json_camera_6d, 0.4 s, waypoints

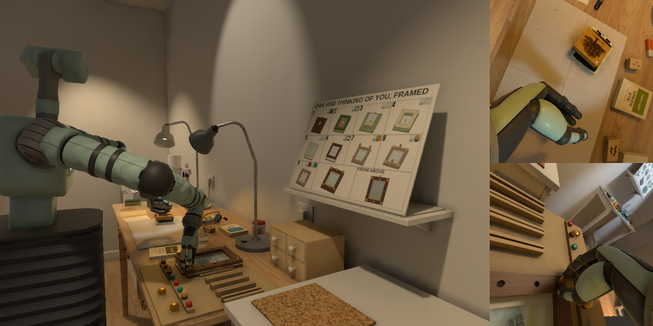R -169 315 953, 0 100 9, -20 9 -98, 14, tips 12 24 104, 18 51 105, 3 50 105. L -355 212 1411, 88 39 27, 46 -83 -31, 13, tips 10 -16 105, 17 -43 105, 3 -42 105. Base. Camera 445, -1 -100 -9
{"right": {"position": [-0.169, 0.315, 0.953], "rotation": [0.980, 0.014, -0.198, -0.199, 0.091, -0.976], "gripper": 0.014, "thumb": [0.012, 0.024, 0.104], "index": [0.018, 0.051, 0.105], "middle": [0.003, 0.050, 0.105]}, "left": {"position": [-0.355, 0.212, 1.411], "rotation": [-0.103, -0.399, 0.911, 0.460, -0.831, -0.312], "gripper": 0.013, "thumb": [0.010, -0.016, 0.105], "index": [0.017, -0.043, 0.105], "middle": [0.003, -0.042, 0.105]}, "base": [0.000, 0.000, 0.000]}

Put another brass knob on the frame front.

{"right": {"position": [-0.170, 0.316, 0.952], "rotation": [0.441, 0.077, -0.894, -0.897, 0.045, -0.439], "gripper": 0.000, "thumb": [0.015, 0.041, 0.099], "index": [0.017, 0.043, 0.102], "middle": [0.004, 0.045, 0.103]}, "left": {"position": [-0.355, 0.212, 1.411], "rotation": [-0.103, -0.400, 0.911, 0.460, -0.831, -0.313], "gripper": 0.013, "thumb": [0.010, -0.016, 0.105], "index": [0.017, -0.042, 0.105], "middle": [0.003, -0.041, 0.105]}, "base": [0.000, 0.000, 0.000]}
